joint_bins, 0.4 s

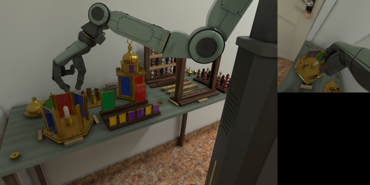R joints -84 17 93 17 -75 -27, 66 597 182, 0 3 -100, -37 93 3, 18, tips 19 38 149, 30 74 150, 8 75 150, -13 48 80. Torso joints 753. Base. Camera -457 284 423, 89 12 -43, 13 -99 -1

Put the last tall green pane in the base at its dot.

125 103 162 71 130 216 39 128 128 128 128 128 128 128 128 128 128 128 128 128 128 128 128
